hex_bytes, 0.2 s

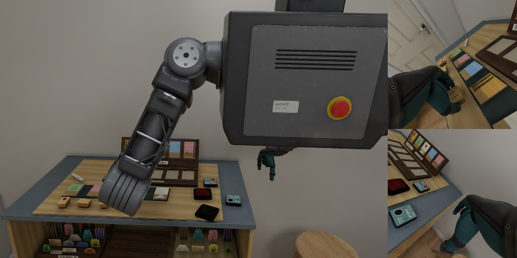R 308 529 1003, 0 100 -1, -30 1 95, 53, tips 15 0 124, 15 93 125, 6 44 74, -10 40 66. L -227 577 919, 0 100 0, 100 0 -6, 34, tips 16 -22 124, 24 -71 125, 5 -71 125, -10 -43 56. Base. Camera 652, 1 33 95, 100 -2 0

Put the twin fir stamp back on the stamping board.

80080080080080080071D800800800800800800800800800800800800784998863800800800CE17E4803800800800800800800800800800800800800800
